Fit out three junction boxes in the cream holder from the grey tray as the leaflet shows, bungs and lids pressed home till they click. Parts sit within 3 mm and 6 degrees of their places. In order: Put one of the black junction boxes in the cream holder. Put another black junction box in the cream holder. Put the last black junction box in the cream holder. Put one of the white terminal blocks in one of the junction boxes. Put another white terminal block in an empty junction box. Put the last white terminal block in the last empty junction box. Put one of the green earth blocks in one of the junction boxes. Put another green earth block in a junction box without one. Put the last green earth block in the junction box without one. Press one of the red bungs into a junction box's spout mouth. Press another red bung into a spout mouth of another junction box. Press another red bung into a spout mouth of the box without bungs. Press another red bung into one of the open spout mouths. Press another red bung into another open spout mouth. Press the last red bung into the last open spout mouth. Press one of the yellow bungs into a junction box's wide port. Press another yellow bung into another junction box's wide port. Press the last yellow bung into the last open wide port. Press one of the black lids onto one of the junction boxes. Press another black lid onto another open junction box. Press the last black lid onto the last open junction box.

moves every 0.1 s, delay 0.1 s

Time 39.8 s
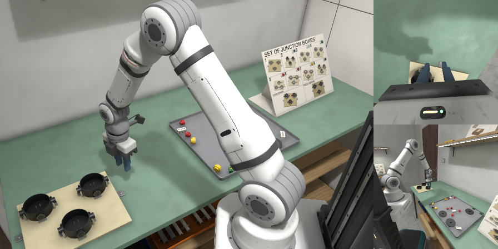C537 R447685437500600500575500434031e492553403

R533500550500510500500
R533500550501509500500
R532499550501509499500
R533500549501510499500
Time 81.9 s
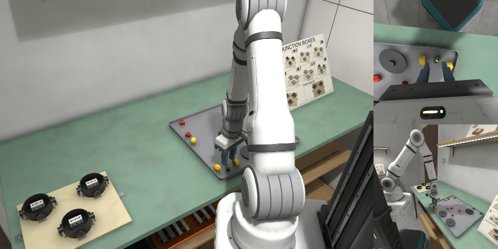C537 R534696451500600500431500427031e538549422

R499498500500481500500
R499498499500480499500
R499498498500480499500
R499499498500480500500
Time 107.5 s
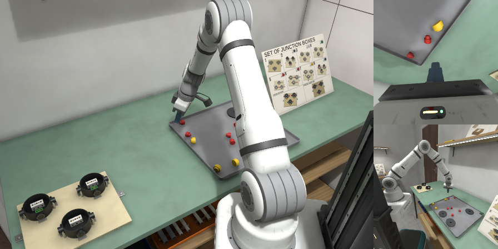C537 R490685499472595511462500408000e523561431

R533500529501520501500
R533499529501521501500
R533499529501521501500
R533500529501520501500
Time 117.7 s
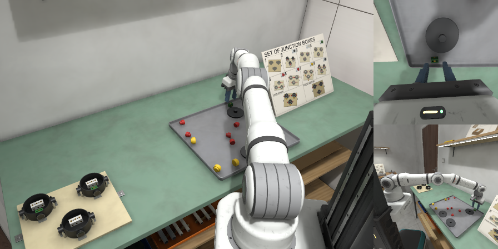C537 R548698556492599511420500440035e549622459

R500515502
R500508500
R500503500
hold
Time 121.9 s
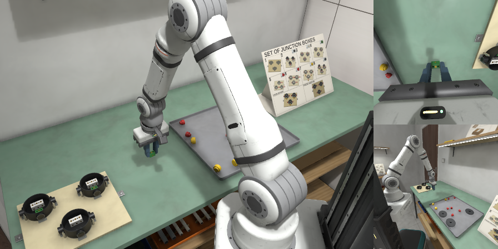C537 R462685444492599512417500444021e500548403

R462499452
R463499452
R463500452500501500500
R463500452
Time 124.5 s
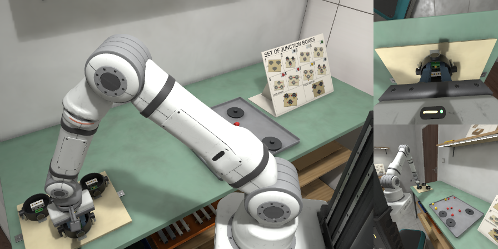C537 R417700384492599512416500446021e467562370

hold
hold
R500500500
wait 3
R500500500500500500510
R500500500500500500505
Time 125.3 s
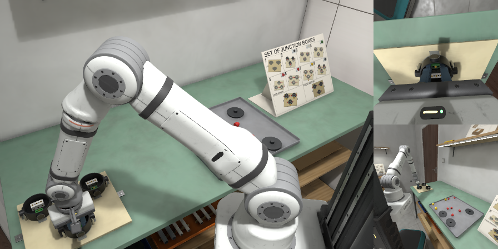C537 R417701384492599512416500446021e467562370

hold
hold
hold
hold
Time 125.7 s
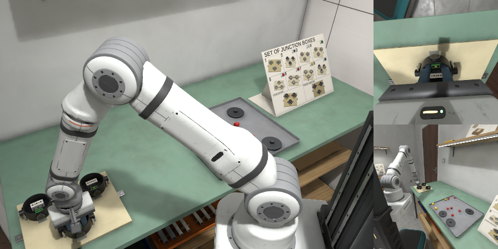C537 R417701384492599512416500446026e467562370

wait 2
R500489500
R501477501
R506467508500499500500
R513465517499497499500
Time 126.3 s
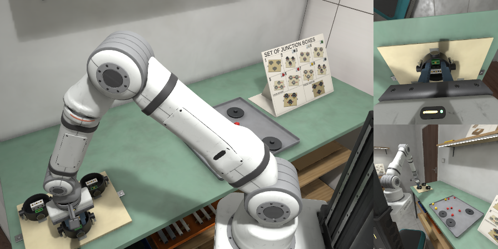C537 R417693385492599512416500446026e472557370

R522473531499495499500
R530483541499494499500
R535493547499494499500
R535497548499494498500
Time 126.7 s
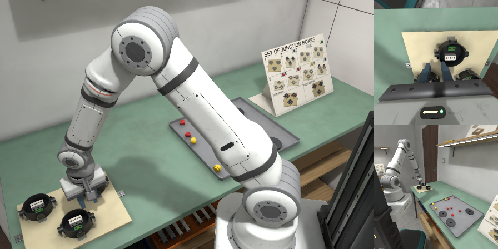C537 R428685400492599510420500440026e482550379

R535499549499494498500
R534500549499494499500
R535500549499494499500
R536500548499494498500
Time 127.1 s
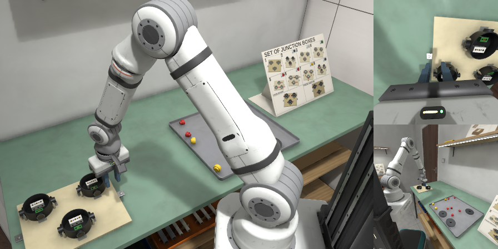C537 R442685420493600507426499433026e489549390

R536500548499494498500
R535500548499494499500
R535500549500493499500
R535500549500493498500
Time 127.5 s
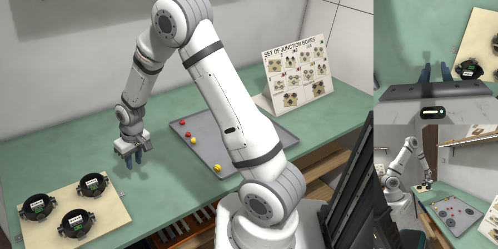C537 R456685439494600505432499427026e497549402

R536500548500494498500
R535500548499494498500
R535499548499494498500
R535500549499494498500
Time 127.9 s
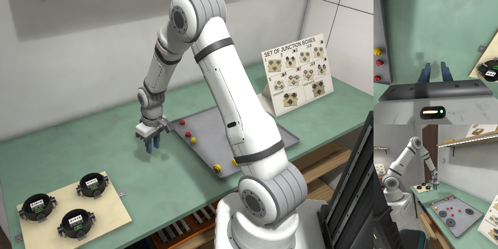C537 R470685459496600503439499421026e505552413

R536500549500494498500
R536500548500494498500
R535500548500494499500
R535502547500494499500
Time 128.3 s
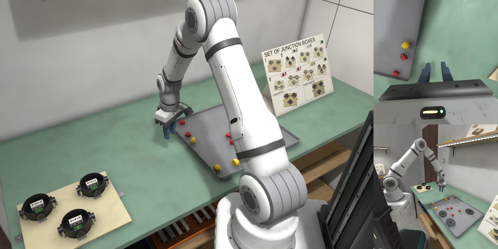C537 R484685479497600501446500416026e512557423

R534506546500494498500
R530512542500494498500
R522521531500495498500
R514526519500496499500
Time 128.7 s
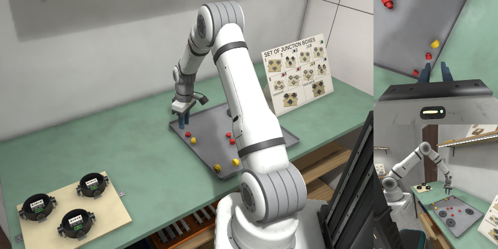C537 R496690495499600500453500412026e518565434

R506518508500498499500
R501507502
hold
hold
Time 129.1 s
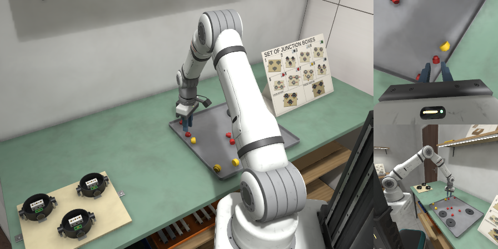C537 R497695497500600500455500411026e518569437

hold
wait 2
R501506500
R501513500
R501518499
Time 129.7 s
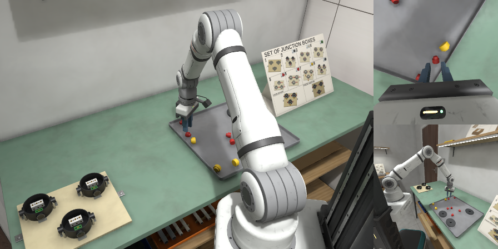C537 R497696497500600500455500411026e518570437

R500518500
R500515500
R500512500
R500506500
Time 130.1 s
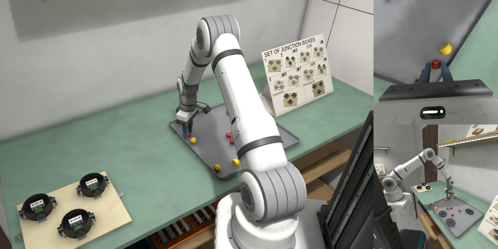C537 R497703497500600500455500411026e517574440

hold
hold
R500500500500500500474
hold
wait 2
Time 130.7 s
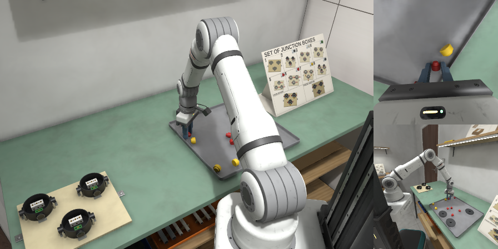C537 R497704497500600500455500411021e517575440

hold
hold
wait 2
R500489499
R500476499500499500500
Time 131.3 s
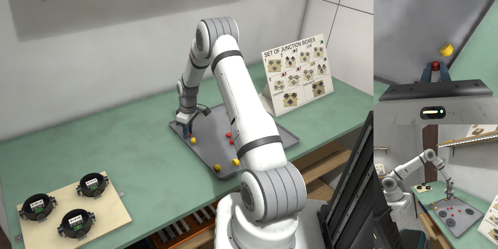C537 R497703497500600500455500411020e517574440

R496464496500497500500
R490461491500494500500
R477466482500491500500
R465475471499488500500
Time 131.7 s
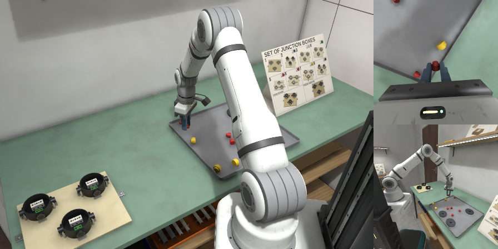C537 R493689493500600501461501408020e516564432

R458487465499487500500
R456495464500488500500
R455499463500488500500
R455499463500488500500
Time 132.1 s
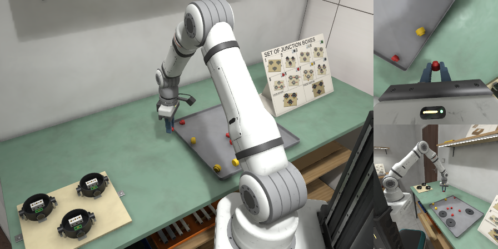C537 R476685479500600501478501402020e507559423

R455500463499487500500
R456500463499487501500
R455500463500488501500
R455499463500488501500
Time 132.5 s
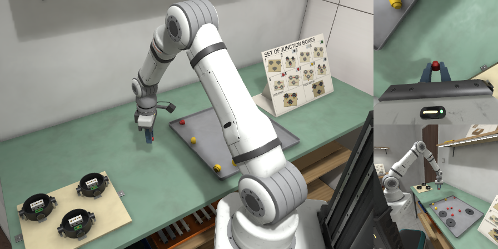C537 R458685464500600500496500400020e498558415

R455499463500488500500
R456500463499487500500
R455500463500487500500
R455500463500488501500
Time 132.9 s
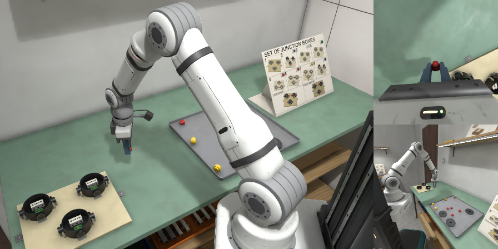C537 R440685448500600500514500401020e488559407

R456500463500488501500
R456500463499488500500
R456500463499487500500
R455500463500487500500
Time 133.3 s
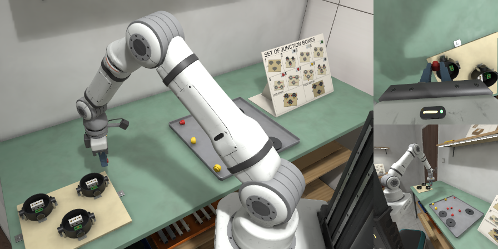C537 R422685433500600500531500405020e479561399

R456501463500488501500
R458503465500489501500
R463510469500489501500
R469518474500489500500
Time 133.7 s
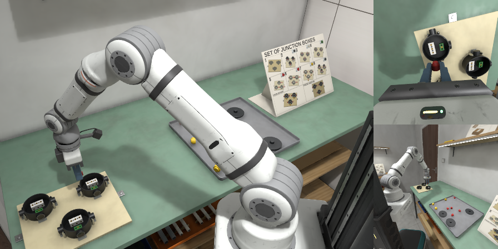C537 R405687419500600500546500411020e470567391

R482525485499492500500
R493527495499495500500
R500525500
R500521500500499501500
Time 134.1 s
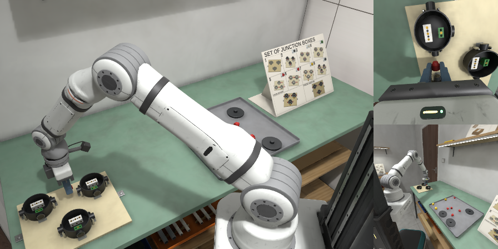C537 R401697415500600499553499415020e464575391

R500513500
hold
R501500501
hold
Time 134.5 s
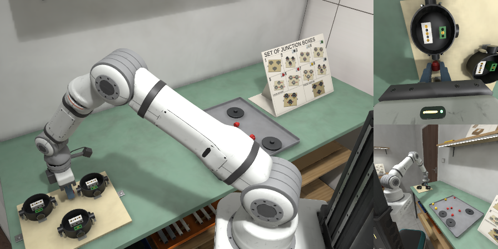C537 R401701415500600500554500416020e463577391

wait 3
R501500500
R503500500
R505499501
R506499503
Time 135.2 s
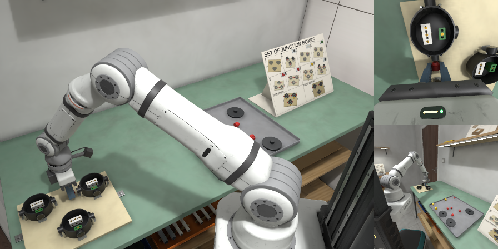C537 R402701415500600500554500416020e463576391

R505500503
R505500503
R505500503
R505500503
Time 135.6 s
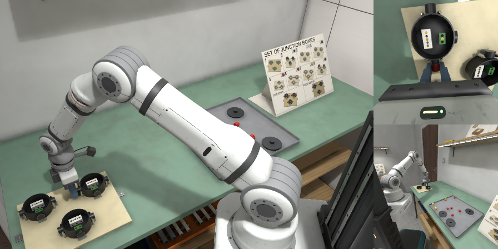C537 R403701416499600499553500415020e464575392

R506500504
R507500504
hold
R503500501
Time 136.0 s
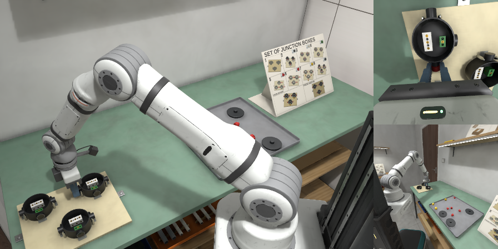C537 R405701417499600499553500415020e465575393

R500500500
hold
hold
hold
R500500499500499500510
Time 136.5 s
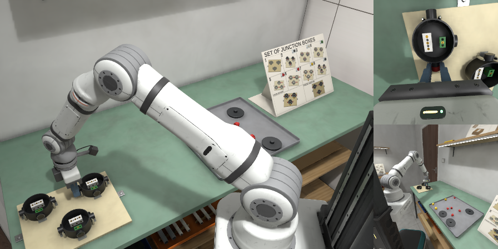C537 R405701417499600500553500415020e464575393

R500500500500500500508
hold
hold
hold
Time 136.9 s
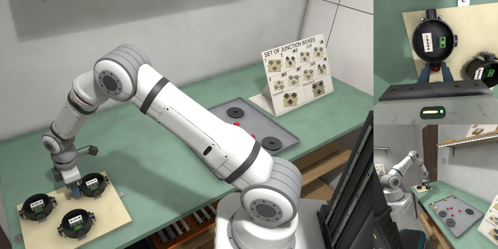C537 R405701417500600500553500415028e464575393

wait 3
R501488499
R502476500
R508466505501499500500
R518466512500499500507
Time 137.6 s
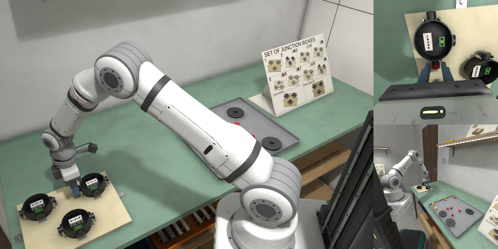C537 R405695417499600500553500415028e468570392

R531473521500499500500
R543484528
R549493532500499499500
R550497533
